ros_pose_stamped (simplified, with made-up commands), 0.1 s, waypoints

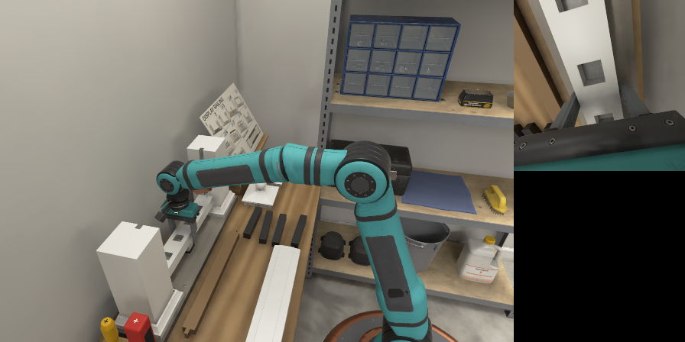R 632 483 836, 0 0 -100, 70 71 0, 63. Base. Camera -238 686 1637, 73 -41 -54, -50 -87 -1
pose: {position: {x: 0.6323, y: 0.4832, z: 0.8362}, orientation: {x: -0.381, y: -0.925, z: 0.000, w: 0.002}}
gripper: {position: 0.0632}
base: {forward: 0.0000, left: 0.0000, turn_left: 0.000}

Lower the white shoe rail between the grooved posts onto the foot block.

pose: {position: {x: 0.6315, y: 0.4826, z: 0.8378}, orientation: {x: -0.377, y: -0.926, z: 0.001, w: -0.001}}
gripper: {position: 0.0699}
base: {forward: 0.0003, left: -0.0001, turn_left: 0.000}
